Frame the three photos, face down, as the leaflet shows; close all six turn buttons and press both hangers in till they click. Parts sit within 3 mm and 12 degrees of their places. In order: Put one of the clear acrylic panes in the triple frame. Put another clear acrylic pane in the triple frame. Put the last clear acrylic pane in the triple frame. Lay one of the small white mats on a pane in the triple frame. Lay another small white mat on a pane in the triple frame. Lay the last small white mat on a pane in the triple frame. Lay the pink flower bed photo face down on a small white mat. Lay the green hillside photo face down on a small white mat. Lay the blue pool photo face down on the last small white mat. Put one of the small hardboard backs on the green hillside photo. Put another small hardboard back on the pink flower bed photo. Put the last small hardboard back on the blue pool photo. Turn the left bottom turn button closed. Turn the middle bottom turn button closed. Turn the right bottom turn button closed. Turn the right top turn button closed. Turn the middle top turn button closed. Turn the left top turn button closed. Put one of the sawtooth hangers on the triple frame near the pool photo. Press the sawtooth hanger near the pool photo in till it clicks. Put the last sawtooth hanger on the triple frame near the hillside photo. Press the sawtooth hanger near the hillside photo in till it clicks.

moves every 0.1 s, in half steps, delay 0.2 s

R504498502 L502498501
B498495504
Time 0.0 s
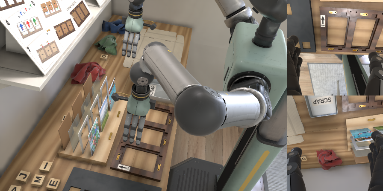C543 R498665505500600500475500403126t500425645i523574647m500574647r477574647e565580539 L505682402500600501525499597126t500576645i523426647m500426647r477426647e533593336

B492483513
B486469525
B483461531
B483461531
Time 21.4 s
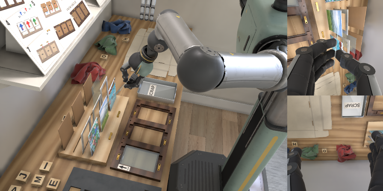C543 R514640544500600500485500401126t500425645i523574647m500574647r477574647e584556570 L499667440460590519418456536000t500508644i523494647m500494647r477493647e537587355

L570586479500512500500
L570582481501512498500
L565578481501510498500
L553564483500508500500
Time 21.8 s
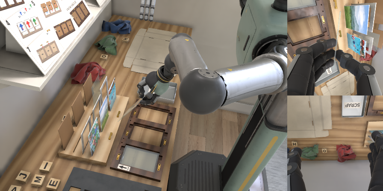C543 R513640545500600500485500401126t500425645i523574647m500574647r477574647e584556570 L515685435462590522421456544000t500508644i523494647m500494647r477493647e538599349

L538546490500506500500
L522524495500504500500
L508508497
hold
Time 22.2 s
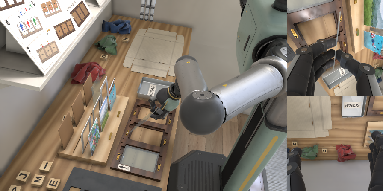C543 R513640544500600500485500401126t500425645i523574647m500574647r477574647e584556570 L525698433464590524424456548000t500508644i523494647m500494647r477493647e539608346

hold
hold
hold
hold
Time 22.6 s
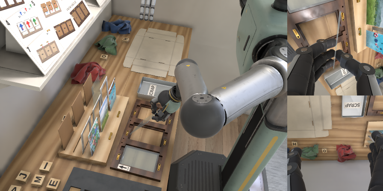C543 R513640545500600500485500401126t500425645i523574647m500574647r477574647e584556570 L525698432464590524424456548000t500508644i523494647m500494647r477493647e540608346

L502498501
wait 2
L502498501
hold
L502500501
L502508501
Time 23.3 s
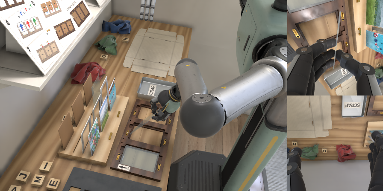C543 R513640544500600500485500401126t500425645i523574647m500574647r477574647e584556570 L525698433464590524424457548000t500508644i523494647m500494647r477493647e539608346

L501516503499500497500t500488494m500509495r500508496
L500522504500498496500
L500526504500498496500
L501526503
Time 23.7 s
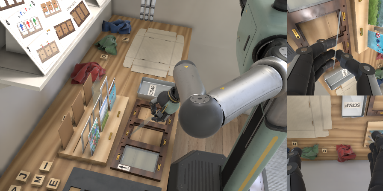C543 R513640544500600500485500401126t500425645i523574647m500574647r477574647e584556570 L524701433465591524423458548000t500508644i523494647m500494647r477493646e539610347

L499520502500498500500
L499514506499490502500
L499508515501480503500
L497504521501472503500
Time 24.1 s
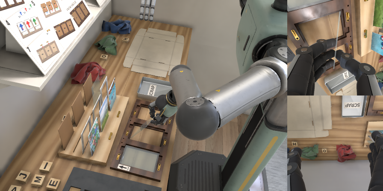C543 R513640544500600500485500401126t500425645i523574647m500574647r477574647e584556570 L524706434465591522421459545000t500508644i523494647m500494646r477493646e537613350

L495502524501468503500
L495502524501470503500
L497502519501476503500
L499502511501484503500
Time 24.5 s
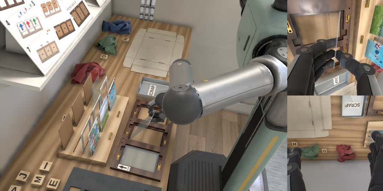C543 R513640545500600500485500401126t500425645i523574647m500574647r477574647e584556570 L522708439460590515414457527000t500508644i523494646m500494646r477493646e529613364

L502502505501490503500
hold
L503500499
hold
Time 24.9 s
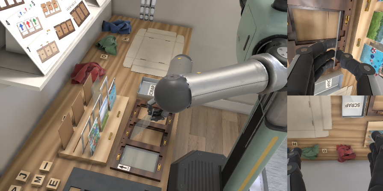C543 R514640545500600500485500401126t500425645i523574647m500574647r477574647e584556570 L522708440457590512412456519000t500508644i523494646m500494646r477493646e526614370

hold
L504504500498502499500t500491496i500506498m500507497r500506498
L508510497t500497499i500502499m500502499r500502499
L518522495496502498500t500501500i500499500m500499500r500499500e497510512
L525534494497502496500
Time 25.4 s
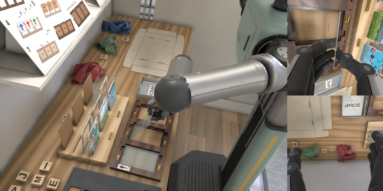C543 R513640545500600500485500401126t500425645i523574647m500574647r477574647e584556570 L522709440458590512412456520000t500508644i523494646m500494646r477493646e526614370

L529546494496502494500t500501500m500499500r500499500
L530556493497500492500t500501500i500500499r500499500
L528560494498500490500t500503500i500498500m500497500r500497500
L521558493498500490500t500508500i500492499m500493499r500493499
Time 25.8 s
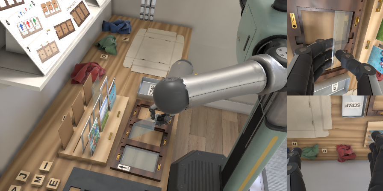C543 R514640545500600500485500401126t500425645i523574647m500574647r477574647e584556570 L528717439461592510411460522001t500510644i523492647m500491647r477491647e526621372

L519548494t500514500i500488499m500488499r500489499
L521536494499500497500t500518500i500485499m500485499r500485499
L525520494t500513500i500491500m500491500r500491500
L524506496t500504500i500497500m500497500r500497500
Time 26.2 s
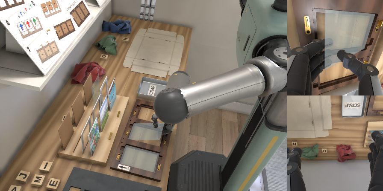C543 R513640545500600500485500401126t500425645i523574647m500574647r477574647e584556570 L533729438466594508409465523017t500518644i523483646m500483646r477483646e528629371

L520498496e496498503
L515498496
hold
Lr500500501
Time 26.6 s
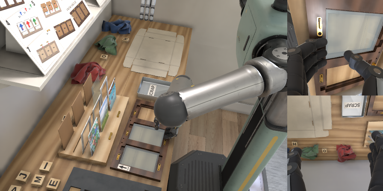C543 R514640545500600500485500401126t500425645i523574647m500574647r477574647e584556570 L537731437467594508409466523030t500525644i523477646m500477646r477478646e527630372

L503498499
hold
L503496499r500501500
R503498499 L502482501t500496501i500504501m500504501r500505500
L500464504
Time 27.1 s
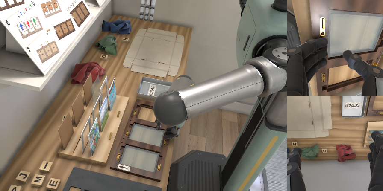C543 R513640545500600500485500401126t500425645i523574647m500574647r477574647e584556570 L537731437467594508409466523029t500524644i523478646m500478646r477478647e527630373

L488442514501500498500t500496500i500504500m500504500r500505500
L473426527499500497500t500495500i500506500m500506500r500505500e482436527
L448426543499498497500t500497499i500502499m500502499r500501499e478410540
L424430554499498497500t500493498i500504499m500504499r500503499e483414539
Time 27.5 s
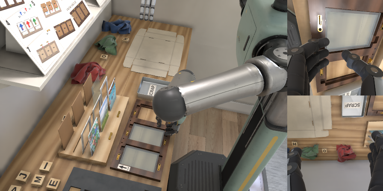C543 R513640545500600500485500401126t500425645i523574647m500574647r477574647e584556570 L535722439468594509409466523022t500521645i523481647m500481647r477482647e525621376

Re495502497 L409434562497498496500t500498500i500502500m500502500r500501500
L407440563t500497499i500502500m500502500r500502500
L401440565499498497500t500493498i500504499m500504499r500504499
L407446563t500501500i500501500m500500501r500500501
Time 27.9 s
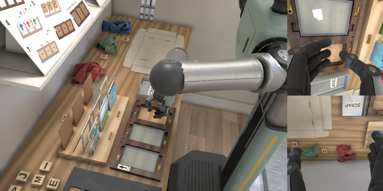C543 R513640545500600500485500401126t500425645i523574647m500574647r477574647e584556570 L519707451470595507408469522014t500516644i523485646m500485646r477485646e522605384

L404442564501498498500t500496499i500502499m500502499r500502499
L401448565501498498500t500503502i500498501m500498501r500498501
L400462562499498497500m500499500r500499500
L396476563499498497500
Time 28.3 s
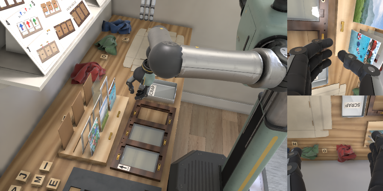C543 R513640545500600500485500401126t500425645i523574647m500574647r477574647e584556570 L497695465472596506406471520010t500514643i523487646m500487646r477487646e522600394

L390488562501498498500
L391500558501498498500e512506608
L404508546
L418512536501498503500
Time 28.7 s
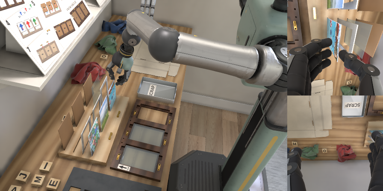C543 R513640545500600500485500401126t500425645i523574647m500574647r477574647e584556570 L474691479475597505405475519013t500516645i523485647m500486646r477485646e522601415

L444516519
L464514509
L484508501
L497504496
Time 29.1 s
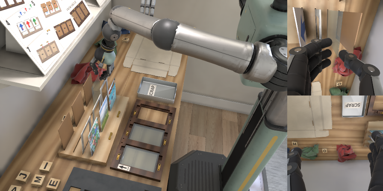C543 R513640545500600500485500401126t500425645i523574647m500574647r477574647e584556570 L458694487475597505405475519013t500516645i523485647m500486646r477485646e526606431

hold
hold
hold
hold
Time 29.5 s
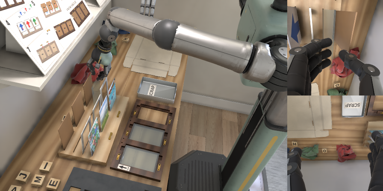C543 R513640545500600500485500401126t500425645i523574647m500574647r477574647e584556570 L457695487475597506405474519013t500516645i523485647m500485646r477485646e527607432

L504498495
L505500494
L504498493
hold
hold
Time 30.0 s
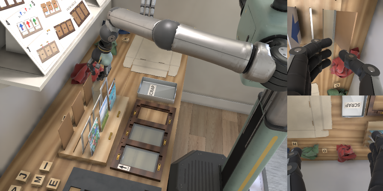C543 R513640545500600500485500401126t500425645i523574647m500574647r477574647e584556570 L457695487474597505405474519013t500516645i523485647m500485646r477485646e526607431

hold
L505510498
L505520498
L505528498
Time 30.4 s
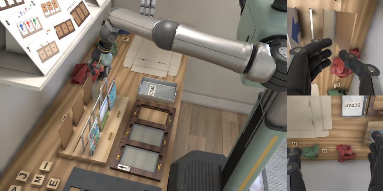C543 R513640545500600500485500401126t500425645i523574647m500574647r477574647e584556570 L457695487474597506405474518013t500516645i523485647m500485646r477485646e526607431

L503528499500500500500
L504522497
L504512497
hold
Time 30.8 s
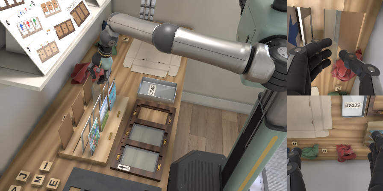C543 R513640545500600500485500401126t500425645i523574647m500574647r477574647e584556570 L457702487475597505405474519013t500516645i523485647m500485646r477485646e527611433

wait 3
Lt500498500i500502500m500501500r500501500
Lt500494500i500505500m500505500r500505500
hold
Lt500494500i500505500m500505500r500505500
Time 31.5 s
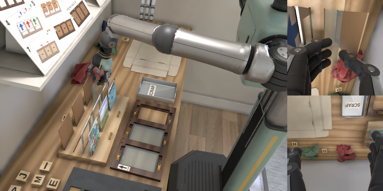C543 R513640545500600500485500401126t500425645i523574647m500574647r477574647e584556570 L457702487475597505405474519012t500516645i523486647m500486646r477486646e527612433

Lt500494500i500505500m500505500r500505500
Lt500494500i500505500m500505500r500505500
Lt500499500i500505500m500505500r500505500
Lt500496498i500502499m500502499r500501499
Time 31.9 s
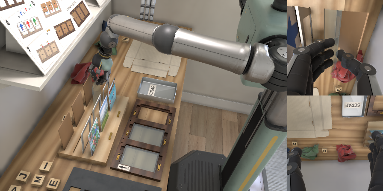C543 R513640545500600500485500401126t500425645i523574647m500574647r477574647e584556570 L457702487475597505405474519001t500510646i523491647m500491647r477491647e527612433

Lt500490495i500504498m500504498r500503498
Lt500484491i500506496m500506496r500505496
Lt500484491i500507496r500507496
L504492495t500484492i500508496m500508496r500507497
L507482495t500485493i500509497m500508497
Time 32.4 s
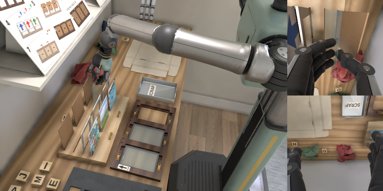C543 R513640545500600500485500401126t500425645i523574647m500574647r477574647e584556570 L457702487475597505405474519000t500508645i523492647m500492646r477492646e527612433

L514468494501500503500
L524456492501500507500
L534436490502500510500
L539422488503500513500
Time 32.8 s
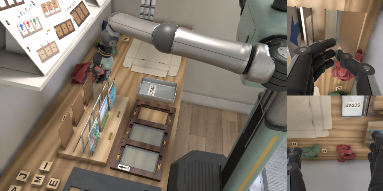C543 R513640545500600500485500401126t500425645i523574647m500574647r477574647e584556570 L459698487474596505406473518000t500508645i523492647m500492646r477492646e525606427

L537406489502500514500
L530396493502500514500
L534396494503500513500e509434469
L546410492502496510500
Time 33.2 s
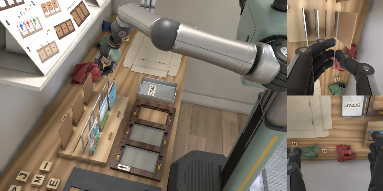C543 R513640545500600500485500401126t500425645i523574647m500574647r477574647e584556571 L466680485464593507409463518000t500507644i523493647m500492647r477492646e524593415

L572436489501492507500e513444478
L598464486501488503500e520436490
L618488482500486500500e530426506
L627504482500484500500e537428520
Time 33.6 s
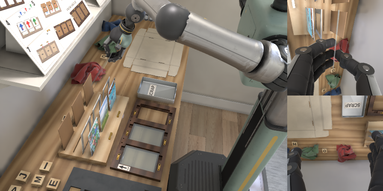C543 R513640545500600500485500401126t500425645i523574647m500574647r477574647e584556571 L478664484457590507411457514000t500507644i523493647m500492647r477492646e527579410

L618522482500484500500e528452529
L608540484498486499500e512486535
L588560488499488497500e500514540
L577576489501490498500e506516552
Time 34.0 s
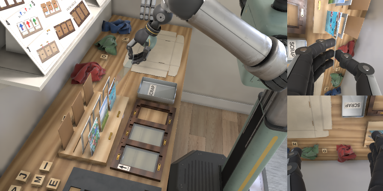C543 R514640545500600500485500401126t500425645i523574647m500574647r477574647e584556571 L504666480456590502410456504000t500507644i523493647m500492647r477492646e533569415

L572582489500490500500e504522560
L570582490500490500500e498540559
L569580491501492498500t500487494i500509495m500509496r500508497e496552558
L563574491501492498500
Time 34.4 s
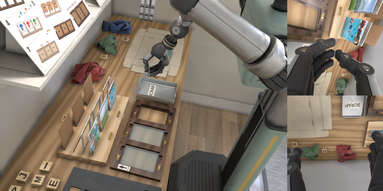C543 R513640545500600500485500401126t500425645i523574647m500574647r477574647e584556570 L520683478456590499410456497000t500507644i523493647m500492647r477492646e533574427

L546554492500494500500
L529534494
L515514496500498500500
hold
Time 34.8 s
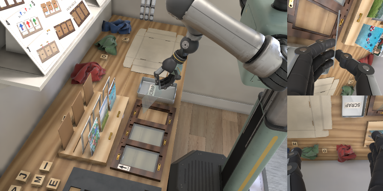C543 R513640545500600500485500401126t500425645i523574647m500574647r477574647e584556570 L531697477457590497410456492000t500507644i523493646m500492646r477492646e533583436

L504498497
hold
L501500498
L500506500
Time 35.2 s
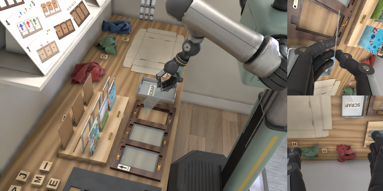C543 R513640545500600500485500401126t500425645i523574647m500574647r477574647e584556570 L533698477457590496410457491000t500507644i523493646m500492646r477492646e533583437

L497514501503500499500
L497522501
L496526500503500499500
L498526499
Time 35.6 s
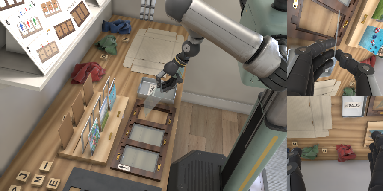C543 R514640545500600500485500401126t500425645i523574647m500574647r477574647e584556570 L532701477457590497410457491000t500507644i523493646m500492646r477492646e533586437

L499518497502504501500
L501512494502512501500
L500508487501520503500
L498504481501526503500e484506465
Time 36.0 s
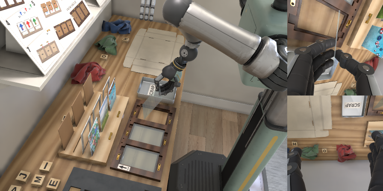C543 R513640545500600500485500401126t500425645i523574647m500574647r477574647e584556570 L531706477457590499410457493000t500507644i523493646m500492646r477492646e531589436

L497502479501530503500e477514451
L497502479501530503500e479516452
L497504483501526503500
L501504489501516503500
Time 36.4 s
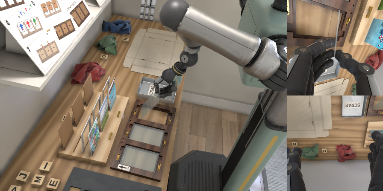C543 R513640545500600500485500401126t500425645i523574647m500574647r477574647e584556570 L530707474456590508411456510000t500507644i523493646m500492646r477492646e528591428

L503502495499508502500
L502500496
hold
hold
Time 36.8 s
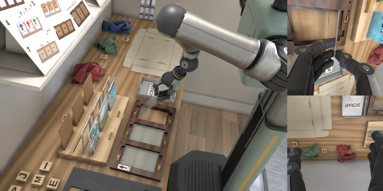C543 R513640545500600500485500401126t500425645i523574647m500574647r477574647e584556570 L530708473456589512413454520000t500507644i523493646m500492646r477492646e527591425

hold
Lt500488494i500508497r500509496
hold
hold
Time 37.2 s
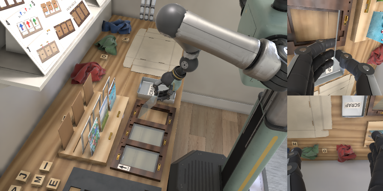C543 R513640545500600500485500401126t500425645i523574647m500574647r477574647e584556570 L530708472456589512413455520000t500507644i523493646m500492646r477492646e527591425

L500498500
hold
hold
hold
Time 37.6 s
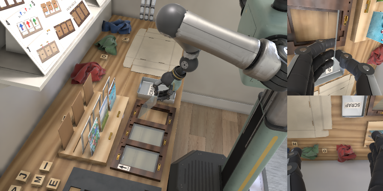C543 R513640545500600500485500401126t500425645i523574647m500574647r477574647e584556570 L530708472456589512413455520000t500507644i523492647m500492646r477492646e527591425

L505504498t500494497i500505498m500505498r500504498
L511510496498502499500t500499500i500501500m500501500r500501500
L519522494496502498500t500501500i500499500m500499500r500499500
L526534493495500496500i500499500m500499500
L530548493497500492500t500501500i500499500m500499500r500499500
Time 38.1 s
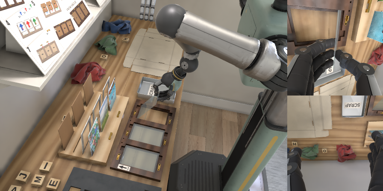C543 R513640545500600500485500401126t500425645i523574647m500574647r477574647e584556570 L531710472457589512413455521000t500508645i523492647m500492647r477492647e527593427

L531556491496500489500t500501500i500499500m500499500r500499500
L527560491497500487500t500506499i500495499m500495499r500495499
L521558494498500490500t500511500i500491499m500491499r500490499e487566476
Re496502500 L519548494499500493500t500517500i500487499m500487499r500486499e491564478
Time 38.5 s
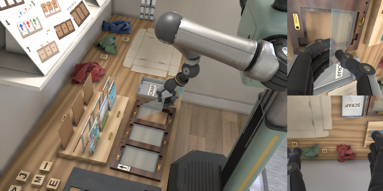C543 R514640545500600500485500401126t500425645i523574647m500574647r477574647e584556570 L537721471462592509411461522002t500509645i523489647m500489647r477490647e526603428

L522538491i500490500r500489500
L524520492t500508500i500495500m500494500r500495500
L525502494t500502500
L522500495m500501500
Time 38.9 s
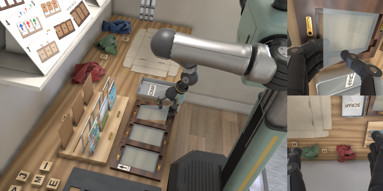C543 R513640545500600500485500401126t500425645i523574647m500574647r477574647e584556571 L541731470467594508409466522028t500523645i523478646m500478646r477477646e525613427

L515500496
hold
hold
hold
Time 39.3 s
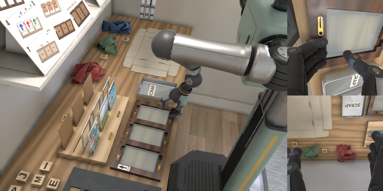C543 R514640545500600500485500401126t500425645i523574647m500574647r477574647e584556571 L545731469467594508409466523029t500524645i523478646m500478646r477477646e525615428

hold
L502482496t500499500i500501500
L499462497499500497500t500495500i500505500m500504500r500504500
L486440502
